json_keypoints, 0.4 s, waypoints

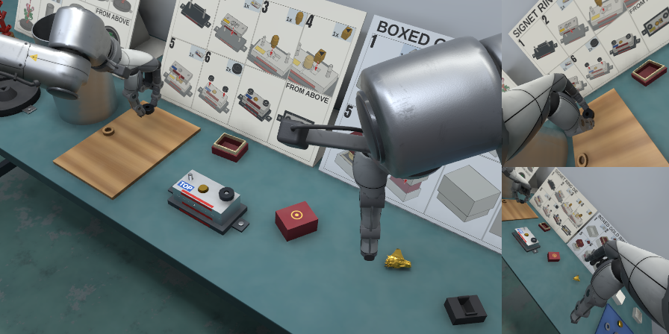R 384 -410 282, 0 0 -100, 100 0 0, 104, tips 9 -10 133, 25 112 135, 7 113 135, -11 113 131. L 733 43 72, 1 0 -100, -96 29 -1, 10, tips 15 -31 134, 16 -67 135, 7 -48 68, -11 -46 61. Base. Camera -11 -396 688, 70 21 -69, 28 -96 -1
{"right": {"points": [384.4, -410.7, 401.9, 322.2, -410.5, 282.1, 445.9, -410.4, 281.7], "thumb": [8.8, -10.0, 133.1], "index": [24.9, 112.2, 134.9], "middle": [6.5, 112.7, 135.3], "ring": [-11.4, 113.1, 131.4]}, "left": {"points": [732.2, 43.4, 191.6, 718.7, 47.5, 71.4, 747.7, 38.7, 71.7], "thumb": [15.4, -31.3, 133.9], "index": [16.5, -67.5, 135.3], "middle": [7.2, -47.9, 68.3], "ring": [-10.8, -45.5, 60.8]}, "base": [0.0, 0.0, 0.000]}

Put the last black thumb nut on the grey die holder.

{"right": {"points": [383.9, -411.3, 401.9, 321.8, -411.0, 282.0, 445.5, -410.9, 281.7]}, "left": {"points": [673.8, -15.9, 221.7, 664.7, -12.6, 101.7, 683.7, -18.7, 101.8], "thumb": [17.4, -52.5, 127.0], "index": [19.9, -46.8, 127.5], "middle": [7.2, -47.8, 68.2], "ring": [-10.8, -46.4, 60.5]}, "base": [0.0, -0.2, 0.000]}
